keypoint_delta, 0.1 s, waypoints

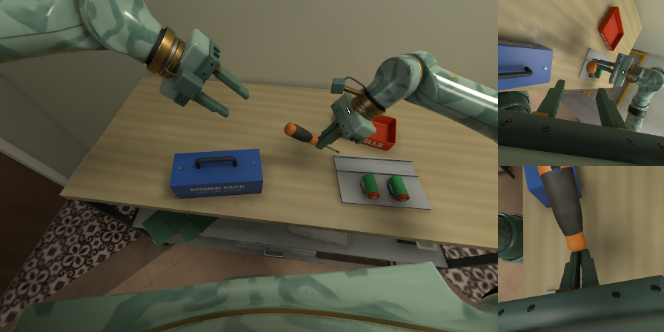R 190 397 327, -48 87 -4, -5 3 100, 5. L -33 255 314, 71 71 7, 70 -71 6, 50. Base. Camera 521, 0 84 54, 100 0 0

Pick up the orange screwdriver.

R472497499482491504482490495 L500500500499500501499501501 B500500500
